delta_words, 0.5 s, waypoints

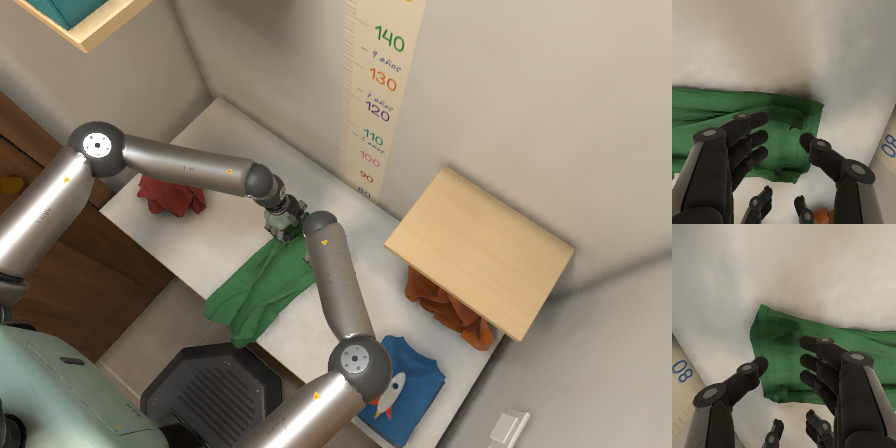R -13 1095 330, 2 99 14, -68 12 -72, 36, tips 0 -27 145, 23 26 147, 0 26 147, -23 25 147. L -112 1097 412, 14 99 2, 68 -11 72, 35, tips 0 27 145, 23 -26 147, 0 -26 147, -23 -26 146. Base. Camera 1176, 1 94 35, 100 -1 0

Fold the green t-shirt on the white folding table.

R right 32 down 18 away 24 tipnear 3 cw 1 tipleft 2 open 1t500501500i500501501m500500500r500499500 L right 33 down 15 away 40 tipnear 1 tipleft 2 open 1t500500500i500500500m500500500r500501500 B500500500
